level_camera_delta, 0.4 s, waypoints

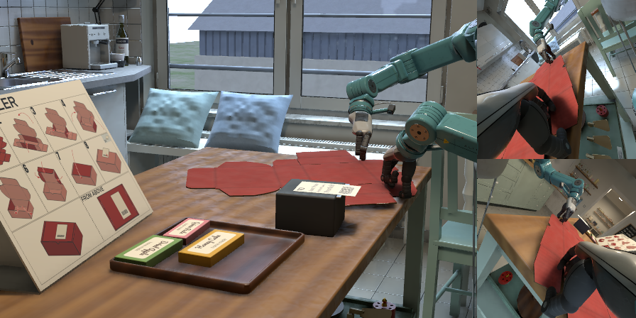R 334 401 1819, -3 99 -13, -21 -13 -97, 24, tips 15 18 108, 17 69 106, 6 44 69. L 350 400 1494, -4 99 12, 30 13 -95, 24, tips 14 -18 108, 17 -68 106, 7 -44 69. Base. Camera 1253, 0 21 98, 100 0 0

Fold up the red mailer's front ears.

R501467485499500500491t501500499i499504501m501500499 L500466516501499500502t502500499i499496501m500500497 B500500500
